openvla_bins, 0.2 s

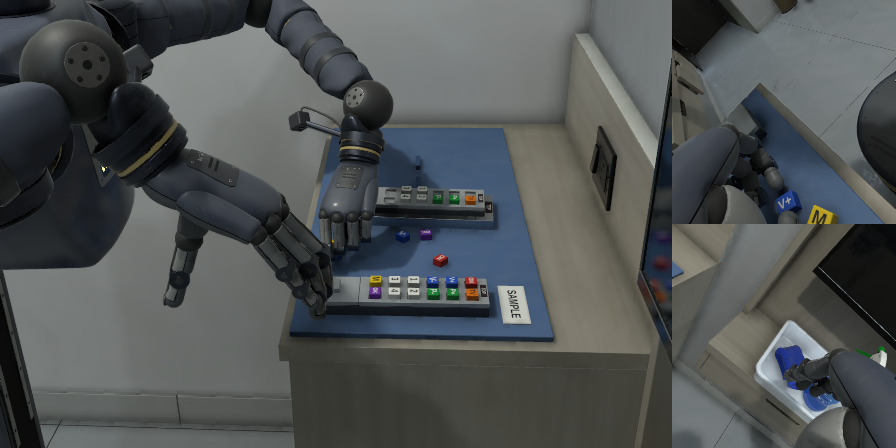R -75 56 721, 3 88 47, 100 -3 -1, 96, tips 15 -12 123, 21 106 124, 4 106 125, -13 107 122, -28 104 102. L 4 46 1269, 2 90 44, 31 -42 85, 10, tips 18 -29 106, 18 -65 108, 6 -43 74, -10 -40 66, -21 -39 59. Base. Camera 643, -3 -88 -47

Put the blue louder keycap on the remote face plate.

128 128 128 128 128 128 255 128 128 128 128 128 128 128 128 128 128 128 128 128 128 128 128 128 128 128 128 128 23 128 127 128 128 130 128 128 128 128 128 128 128 128 128 128 128 128 128
